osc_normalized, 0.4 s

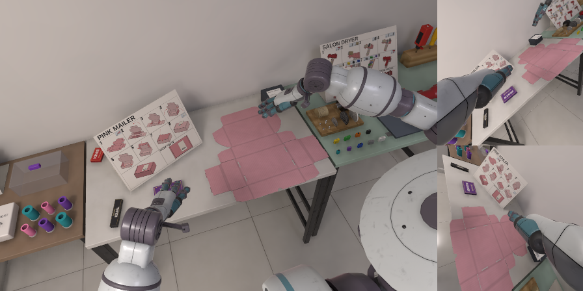R 712 -122 1151, -8 -15 -99, 79 60 -16, 33, tips 72 128 92, 37 174 124, 6 190 126. L 472 399 1144, 3 -2 -100, -97 26 -4, 34, tips 73 -128 92, 37 -174 124, 6 -190 126. Base. Camera -27 309 2029, 63 -12 -77, -31 -94 -11

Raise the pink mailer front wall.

[0.315, -0.457, -0.420, -0.095, 0.110, 0.580, 0.43, 0.000, 0.000, 0.000, 0.004, 0.025, -0.024, 0.000, 0.000, 0.000, 0.024, -0.486, -0.454, -0.018, -0.044, -0.243, 0.44, 0.000, 0.000, 0.000, 0.000, 0.000, 0.000, 0.000, 0.000, 0.000, 0.000, 0.000, 0.000]
